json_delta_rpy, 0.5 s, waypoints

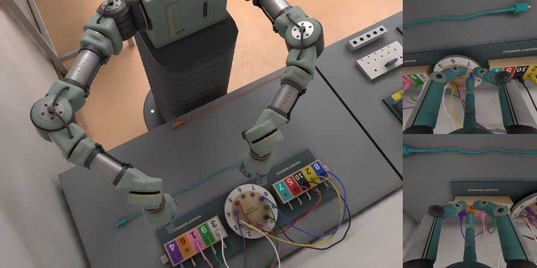R 612 -356 939, 25 2 -97, 49 86 14, 15, tips 0 -16 146, 13 8 147, -14 8 147. L 622 -47 941, 22 -6 -97, -36 92 -14, 16, tips 0 15 146, 14 -8 147, -14 -8 147. Base. Camera 716 -299 1868, -30 17 -94, 48 88 0

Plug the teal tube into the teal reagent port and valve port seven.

{"right": {"position": {"x": -56.9, "y": -82.3, "z": -25.1}, "rotation": {"roll": -27.3, "pitch": 20.5, "yaw": 13.0}, "grip": 0.10, "thumb": {"thumb_x": 0.0, "thumb_y": 0.4, "thumb_z": 0.2}, "index": {"index_x": -0.3, "index_y": -0.1, "index_z": -0.1}, "middle": {"middle_x": 0.2, "middle_y": -0.2, "middle_z": -0.1}}, "left": {"position": {"x": -58.0, "y": 63.2, "z": -26.2}, "rotation": {"roll": 30.0, "pitch": 15.6, "yaw": -11.4}, "grip": 0.10, "thumb": {"thumb_x": 0.0, "thumb_y": -0.4, "thumb_z": 0.1}, "index": {"index_x": -0.3, "index_y": 0.2, "index_z": -0.1}, "middle": {"middle_x": -0.1, "middle_y": 0.0, "middle_z": 0.3}}}
